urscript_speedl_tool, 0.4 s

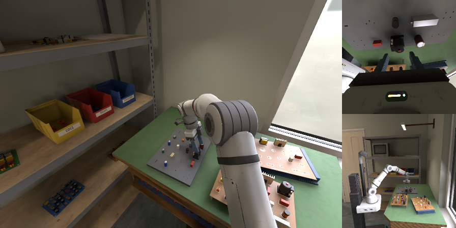R 147 565 571, 33 93 -18, 49 -1 87, 58. Base. Camera 659, 0 54 84, 100 0 0

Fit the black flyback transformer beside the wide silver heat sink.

speedl(in_tool([0.009, -0.004, 0.018, 0.00, 0.00, 0.00]), a=5)
rq_move(120)
set_base([0.000, 0.000, 0.000])
